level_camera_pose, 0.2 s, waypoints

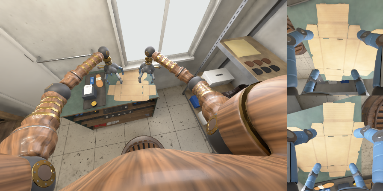R 23 769 641, -9 99 -7, -71 -11 -70, 129, tips 0 -74 179, 74 0 179, 0 74 179, -74 0 179. L -274 769 636, 9 99 -7, -71 12 70, 148, tips 0 84 179, 83 0 179, 0 -83 179, -84 0 179. Base. Camera 950, 0 87 49, 100 0 0
R506692410491599493429489430129t500500500i500500500m500500500r500500500 L431692409509599493429512570148t500500500i500500500m500500500r500500500 B500500500

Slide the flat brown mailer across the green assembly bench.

R506697410t500499500 L431697409509599493429512570148i501500500m500499500
